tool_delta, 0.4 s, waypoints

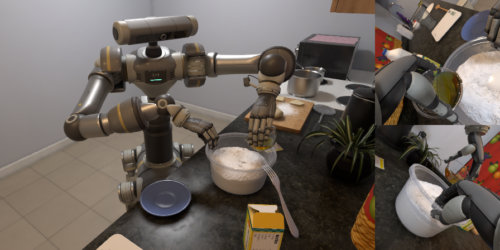R 74 453 715, 38 91 -18, 82 -42 -38, 0, tips 13 38 103, 17 52 105, 4 51 104, -11 54 102, -24 55 92. L 202 372 641, 11 99 -7, 52 0 85, 81, tips 13 11 103, 18 -89 104, 3 -87 106, -10 -84 102, -23 -83 88. Camera 551, 0 47 88, 100 1 0

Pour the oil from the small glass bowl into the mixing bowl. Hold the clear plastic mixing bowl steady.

R500500498500500501499t501515493i500488496m499496498r501496498l500496499 L504500497500479500491t499474504i499512502m501510501r500505500l500500500
